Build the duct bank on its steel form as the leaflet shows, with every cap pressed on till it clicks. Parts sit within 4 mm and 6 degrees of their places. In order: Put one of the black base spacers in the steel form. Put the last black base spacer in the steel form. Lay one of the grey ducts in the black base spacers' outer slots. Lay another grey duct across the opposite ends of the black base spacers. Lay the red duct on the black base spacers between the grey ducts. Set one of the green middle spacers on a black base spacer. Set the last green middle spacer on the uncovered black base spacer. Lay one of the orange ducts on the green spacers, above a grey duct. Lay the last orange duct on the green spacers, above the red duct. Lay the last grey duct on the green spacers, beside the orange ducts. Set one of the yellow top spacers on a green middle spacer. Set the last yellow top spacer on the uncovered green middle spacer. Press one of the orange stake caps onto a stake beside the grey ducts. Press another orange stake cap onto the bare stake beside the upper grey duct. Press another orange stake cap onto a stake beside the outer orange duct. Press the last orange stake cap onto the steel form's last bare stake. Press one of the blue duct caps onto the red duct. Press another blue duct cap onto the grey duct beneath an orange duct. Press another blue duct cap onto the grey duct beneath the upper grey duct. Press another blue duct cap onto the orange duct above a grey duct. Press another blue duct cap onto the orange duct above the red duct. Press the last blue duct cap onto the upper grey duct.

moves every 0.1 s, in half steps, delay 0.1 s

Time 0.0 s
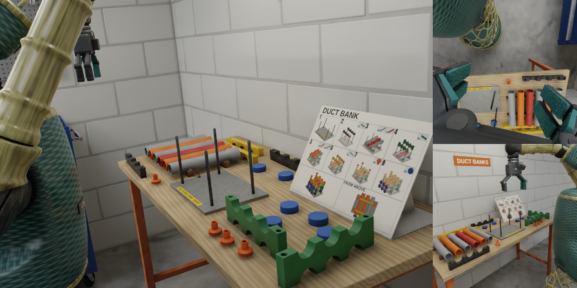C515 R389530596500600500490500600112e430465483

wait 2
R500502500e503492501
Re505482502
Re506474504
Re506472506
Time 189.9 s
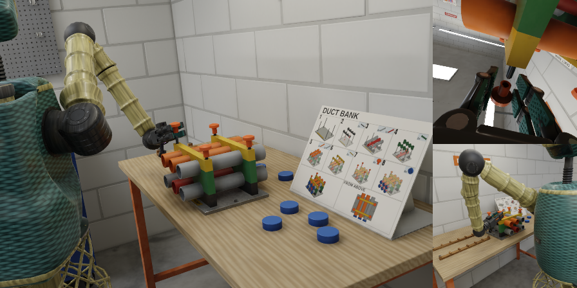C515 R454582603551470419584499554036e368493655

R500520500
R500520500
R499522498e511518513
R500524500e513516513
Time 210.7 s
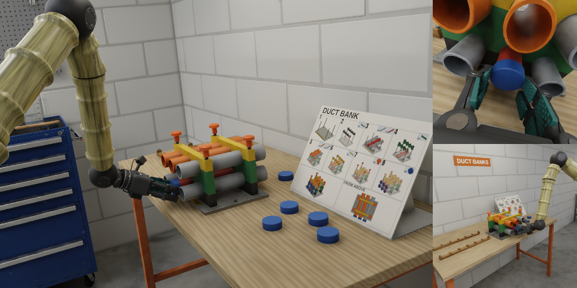C515 R449625564579548538544500410054e415484500

hold
hold
R497500499
R485500493
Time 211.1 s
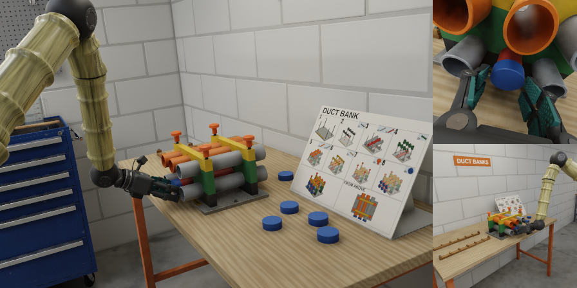C515 R450625564579548538544500410064e415484500

R472500486
R468498486
R470498487497496499500
R481500487490484497500
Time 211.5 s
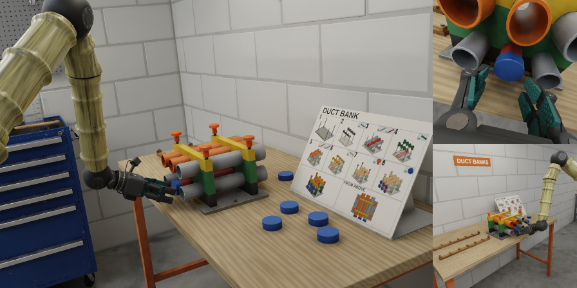C515 R444625562579548539544500410064e413484501

R490496489484472495483e487480487
R494490487476460491500
R493484486472448486500
R497482486473442482500
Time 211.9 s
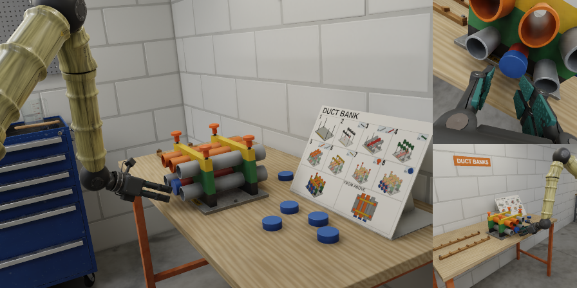C515 R441623559569550553568481429047e411477496

R502482487475442481500e507466464
R504482488478444480500e509470465
R505482490482448479500e518476466
R507488496485458482500e524484473
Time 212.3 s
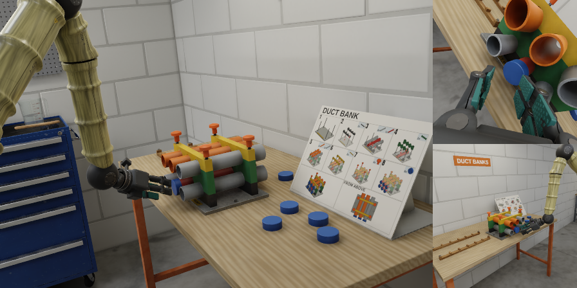C515 R442619556552552568585463463047e412472491

R510492499490466484500e525492479
R508496499494476489500e519496487
R504498501497486492500
R503498501499494496500
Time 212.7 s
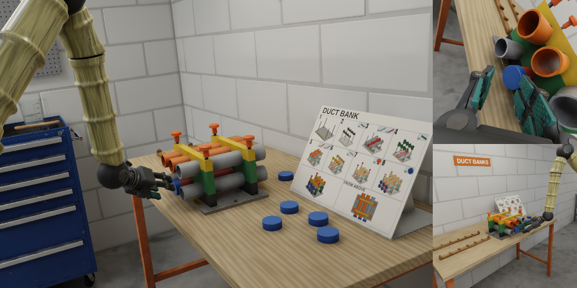C515 R444618556541552575587452486047e416470486

hold
hold
hold
R516500509
R531500517
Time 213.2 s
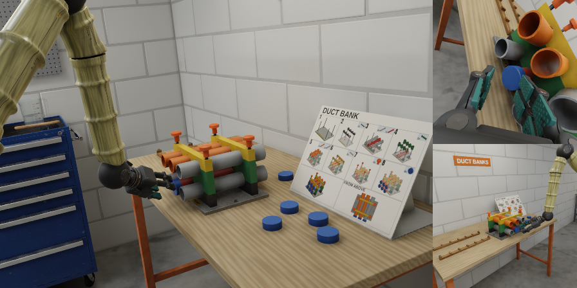C515 R444618556540552575586451488047e417470486

R534502518
R529502516
R525502517e511508502
R521506518500500500497e507510508
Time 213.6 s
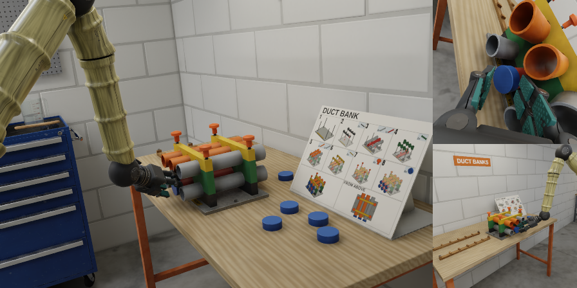C515 R451618560540552576586451488047e422472485

R510512518
R499514515500500500489
R499510511
R501512510498500501493
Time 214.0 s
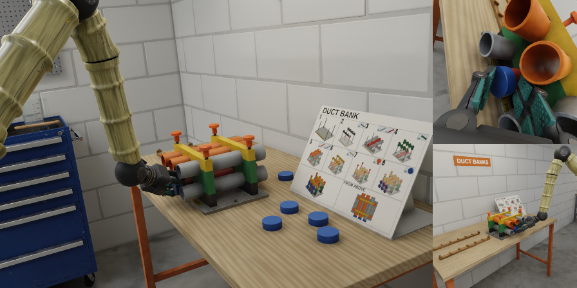C515 R454619562541551576586450486038e422474487

R503514514499504498500
R503514516501506496489
R506516519502506493500
R506518519502508493500
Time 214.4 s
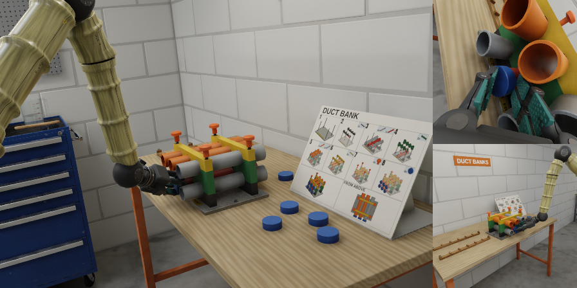C515 R454619563546548575583448482035e418475491

R506518519502506495500
hold
hold
R503508509498500501507
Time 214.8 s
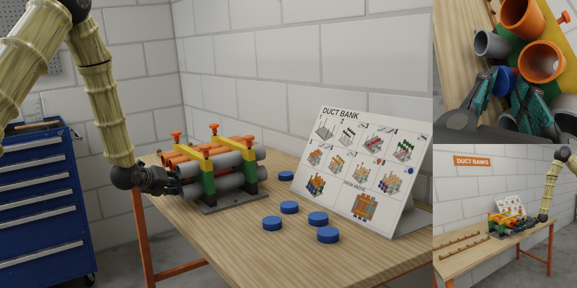C515 R454619563549546574582447480034e417476492

R500502500498498501500e500494494
R491500492498498501500e494494496
R484500491e491496499
R487500492e492498503
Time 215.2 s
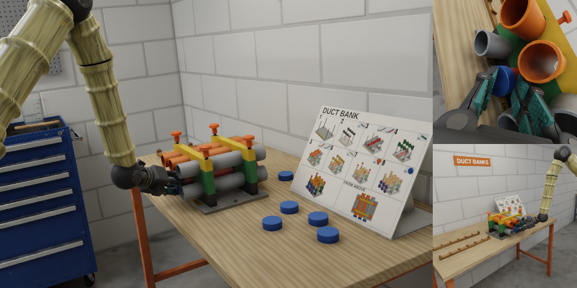C515 R453619562547548574583447481035e417474491

R496500495500500500510e497498503
R503498497500500500507
R501496496
R493488486
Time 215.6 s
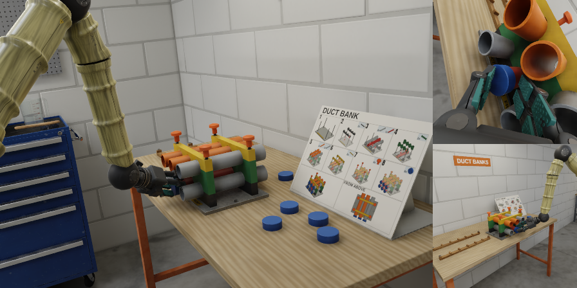C515 R453619561547548574583447481042e416474490

R483482474
R478478465e485476480
R474476462e480474479
R479474458e487472473
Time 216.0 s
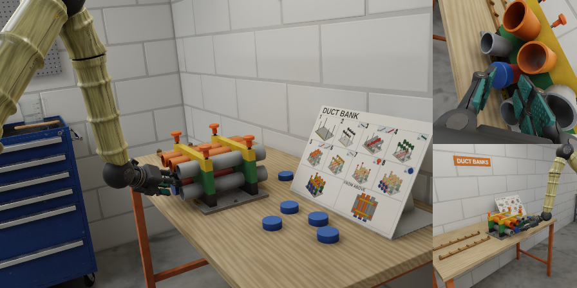C515 R449615555547548574583447481042e414469486

R487472449e495470466
R501466441e505464452
R517460437498500501500e512458437
R541462442492498501500e518458428
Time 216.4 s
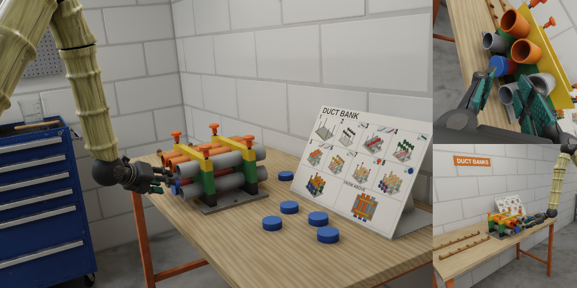C515 R447608543547548574583447481042e414461476

R567468448485498499532e518460424
R592486454470496500500e515466432
R613504453456494500500e510476448
R620516449443492500500e506484468
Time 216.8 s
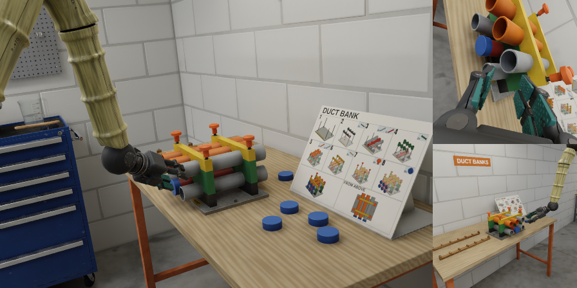C515 R464603532545560566583445493067e418453461

R620522444436490503500e506496487
R620518442434488506500e516506499
R620514438436486505500
R620512431436486505500
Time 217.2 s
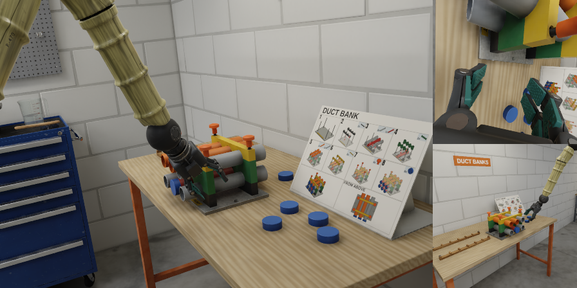C515 R490607519538585536584452525074e424454458

R616510431439488506500
R613508430441488505500e547542526
R611508428444488504500e550548529
R612508426446488504500e547554539
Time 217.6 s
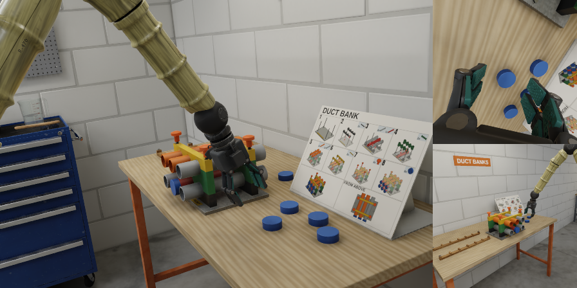C515 R516609503531595499582473551074e435462461

R613508428450488502500e549560545
R611516441458490502500e552568541
R605522456466492501500e557572536
R592530471478494499500e553566526
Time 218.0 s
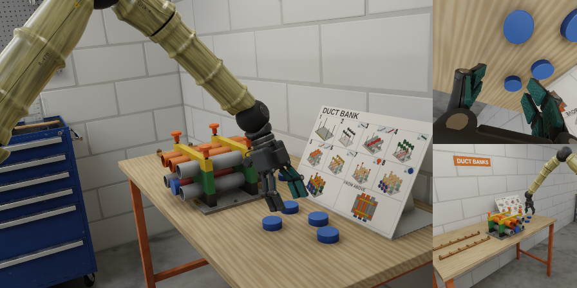C515 R540611488529591470577496563074e448476468

R571530486489496498500e544554517
R545524495e531540511
R523516500
R509508501
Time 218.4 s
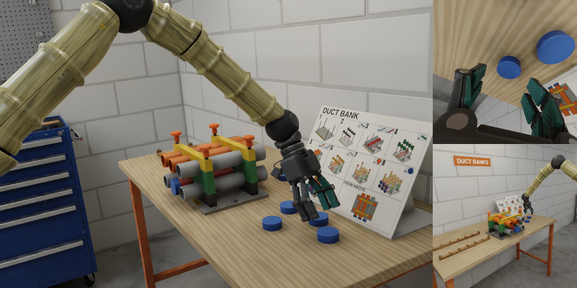C515 R554617484530588463576501565074e455485469

hold
hold
hold
hold
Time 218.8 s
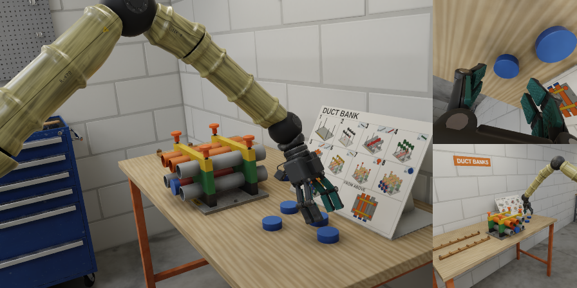C515 R555617484531588464576501565074e455485469

hold
R497498503
hold
hold
hold
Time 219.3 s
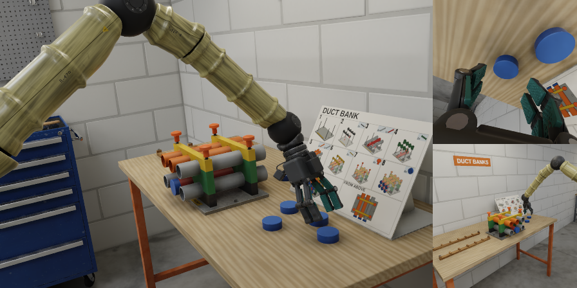C515 R555617485531588464576500565074e455485470

R504516492
R508534487
R511542483
R511540483
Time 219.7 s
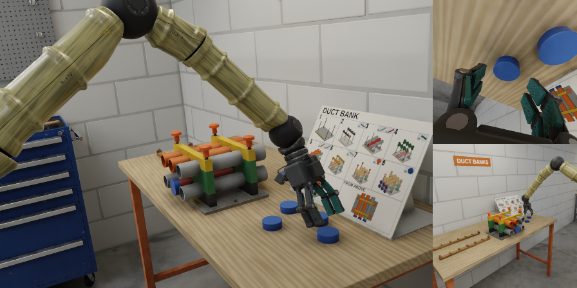C515 R556622483531588464576500565074e458489471

R508530487
R505520490500500500500
R502508495
hold
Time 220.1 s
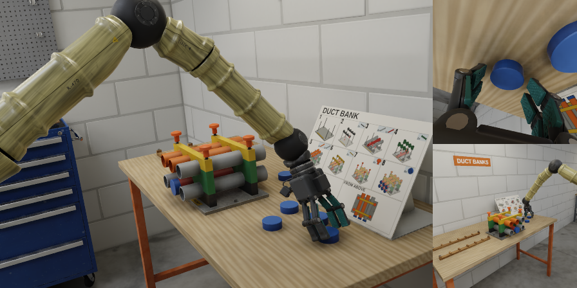C515 R558628480530588463576501565074e460492471

R498498501500500500469
R498498501
hold
hold
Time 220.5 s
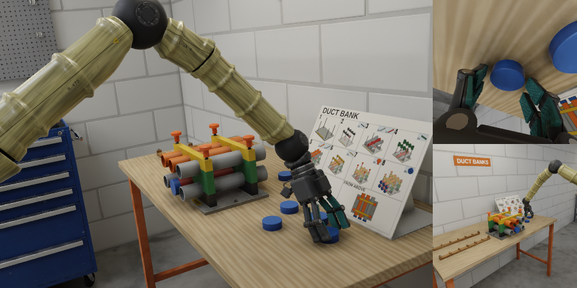C515 R558628480530588464576501565054e460492471

hold
hold
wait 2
R494482506
R487466513
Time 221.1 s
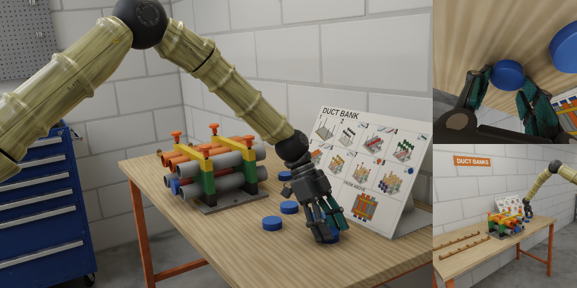C515 R558627481530588464576501565054e459491471

R484458516e485472488
R480460515504500501500e485468482
R458468514517502501500e480448465
R430470518532506502500e474426441
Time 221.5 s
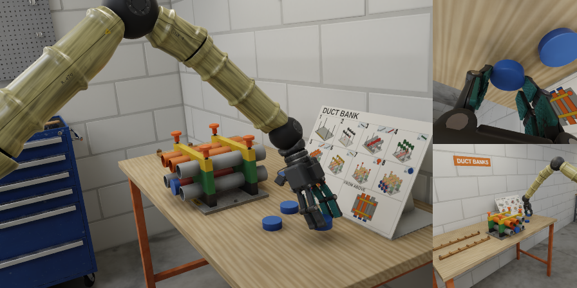C515 R552619484530590468576497565054e455483467

R400462523547508501500e467408414
R379458531556512502500e463404392
R369464536559516505500e466416387
R370472540558518508500e472434393
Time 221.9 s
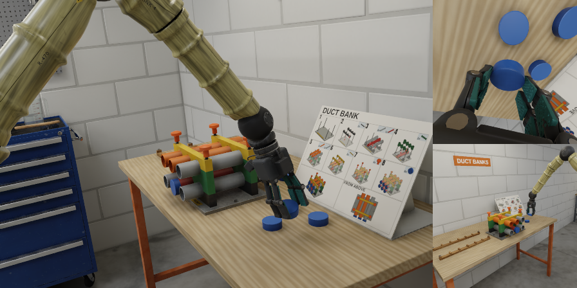C515 R527612491529596502582474552054e446464448

R371480544553520507500e478450406
R370484546553524507500e482462422
R369488549552526510500
R371494550548528511500
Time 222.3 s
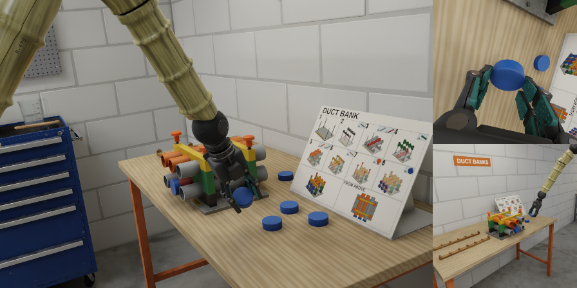C515 R499608501528590534590463524054e441454433

R372502552546530512500
R375506553544532510500
R373510556540534512500
R376516557537534510500e497518560
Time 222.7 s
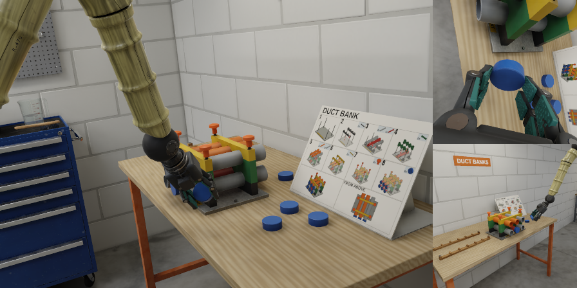C515 R475609511532579552594466493054e438453434

R376522559535536511500e492526587
R379524560532536512500e484532607
R380524564527538512500e467536621
R385526571525538511500e474548617
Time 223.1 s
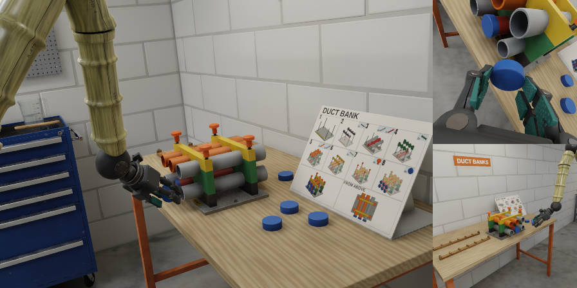C515 R446614525544567560588481456054e432459459

R392526581522538509500e475556612
R404526590518538511500e452552614
R424526604516538509500e431548608
R443524619511538507500
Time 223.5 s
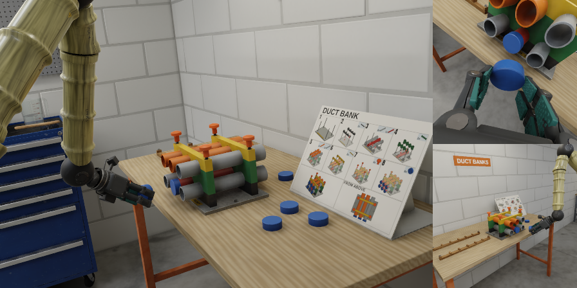C515 R425619546558562553571494430054e421471484

R482518620508538506500
R518512614506534504500
R540506592503528503500e491534537
R542500568501520502500e500526523
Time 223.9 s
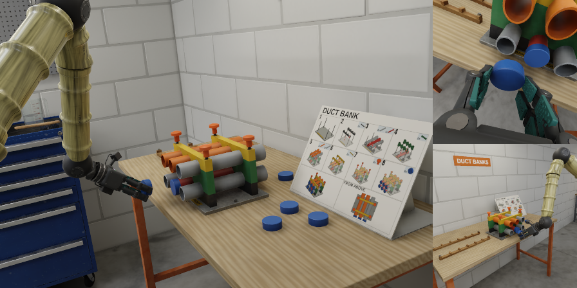C515 R426623570568562539550499414054e413480498

R534496543501514502500e505516513
R523498524502508499500
R513500508
R504500501500500500500
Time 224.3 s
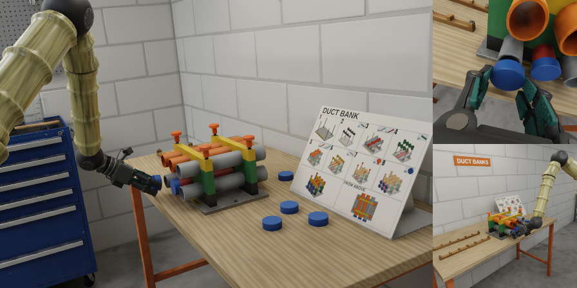C515 R431623577571562534544500410054e414483500

hold
hold
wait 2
R502498499
hold
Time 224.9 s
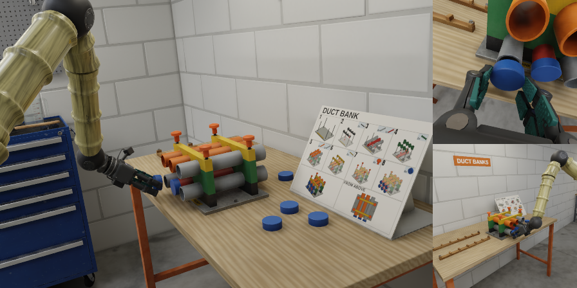C515 R432623577570562534544500410054e414483500

hold
hold
R501500502500502500500
R501502504
R504502507
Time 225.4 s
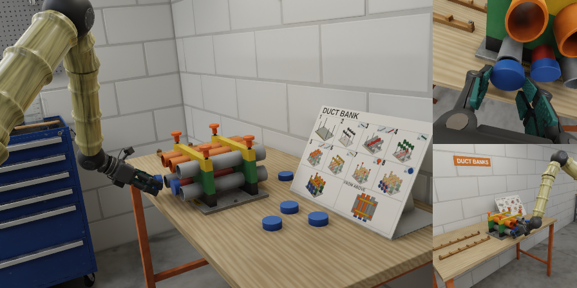C515 R432623577571562534543500410054e414483500

R511500507499500498500
R513498506
R513498506500500500500
R510500505
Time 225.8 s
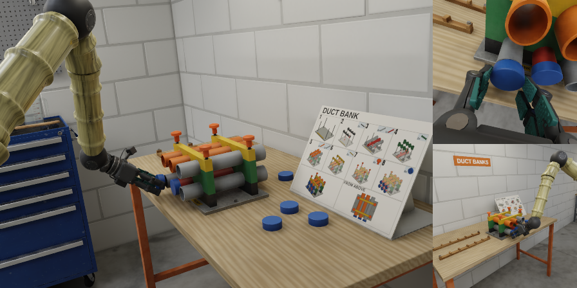C515 R434623578571562533543499410054e415484500

R508502504
R505502502
R503504501
R503504501504500492500
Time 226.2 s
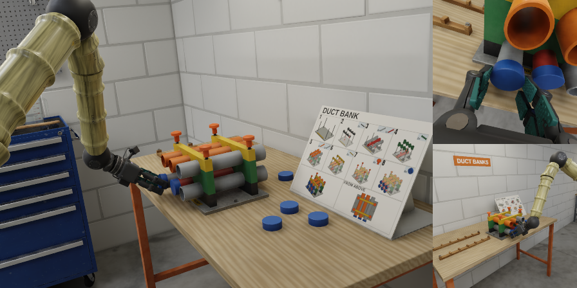C515 R436623579571562533543499410054e416485500

R503506503509500482500
R506506504509500478500
R506506504510500480500
R507504502
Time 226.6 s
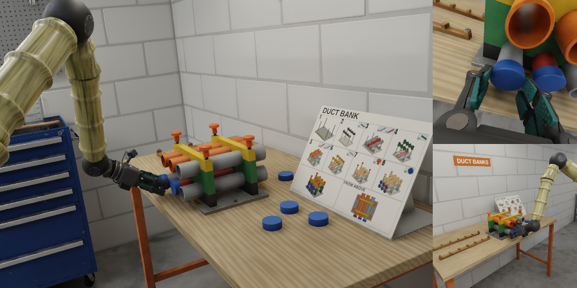C515 R437624580577553536543499410054e411487505

R506504500501500496500
R504504501500500500500
hold
hold
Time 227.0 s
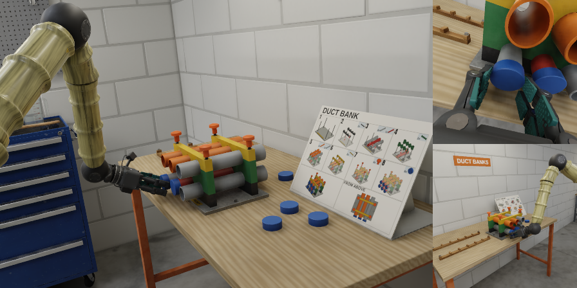C515 R438625580580547538543500410054e409490507

R503500501
R504496501
R507498502
R510498503
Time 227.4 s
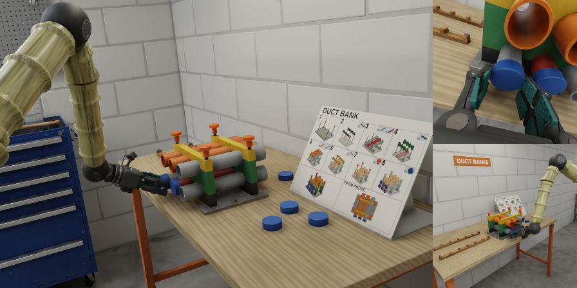C515 R439625580579548538543500410054e409489506

R510498505
R508498506500500500510
R505500502500500500509
hold
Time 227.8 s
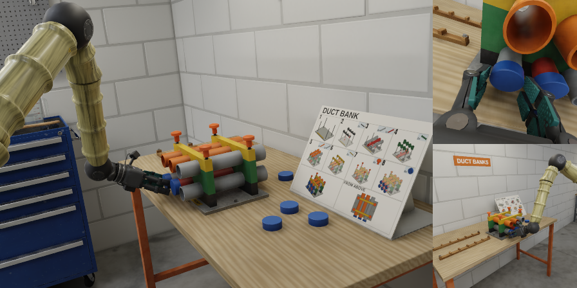C515 R440624581579548538543500410064e410489506

hold
R497498499
R485498493
R470500485
R465500484e476494504
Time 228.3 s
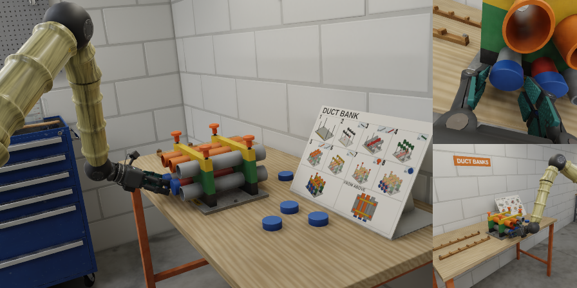C515 R438624580579548538543500410063e409489506

R470500485502504499500
R466498488503520503500
R463494498506536506479
R463482517510550505500
